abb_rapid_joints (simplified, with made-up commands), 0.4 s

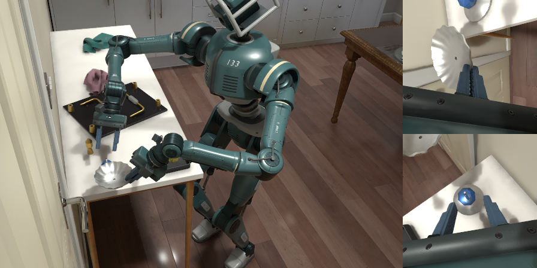R joints 82 44 -89 100 -110 51 19, 564 -111 111, 47 38 -80, 67 -74 5, 50. L joints 62 35 -57 89 -111 62 -94, 599 95 127, 44 -50 -74, -49 56 -67, 4. Torso joints 377. Base. Camera 1119 964 1066, -55 -58 -60, -75 67 4
T_ROB_R: MoveAbsJ [82.0,43.8,-89.5,100.2,-110.4,51.2,18.8], v10, fine, tool0;
T_ROB_R: g_MoveTo 49.9;
T_ROB_L: MoveAbsJ [61.8,35.1,-57.5,89.5,-110.6,62.2,-94.3], v10, fine, tool0;
T_ROB_L: g_MoveTo 3.6;
Set_torso [376.7];
Set_base [0.0,0.0,0.0];

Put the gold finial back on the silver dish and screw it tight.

T_ROB_R: MoveAbsJ [86.9,42.7,-90.1,86.6,-87.5,66.0,-31.7], v150, fine, tool0;
T_ROB_R: g_MoveTo 45.8;
T_ROB_L: MoveAbsJ [61.6,29.4,-59.6,93.6,-118.4,63.7,-84.2], v200, fine, tool0;
T_ROB_L: g_MoveTo 0.0;
Set_torso [375.4];
